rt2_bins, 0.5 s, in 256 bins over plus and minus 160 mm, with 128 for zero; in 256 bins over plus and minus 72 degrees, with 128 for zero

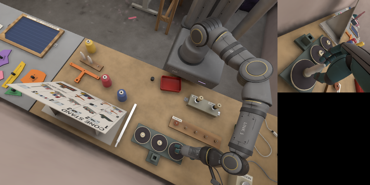R 553 116 96, 0 0 -100, 3 -100 1, 27, tips 11 20 104, 19 60 105, 3 59 105. Base. Camera 620 -101 761, -35 -10 -93, -40 91 5

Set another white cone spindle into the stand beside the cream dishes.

0 105 70 154 128 128 141 141 128 129 129 128 127 129 128 128 128 128 128 128
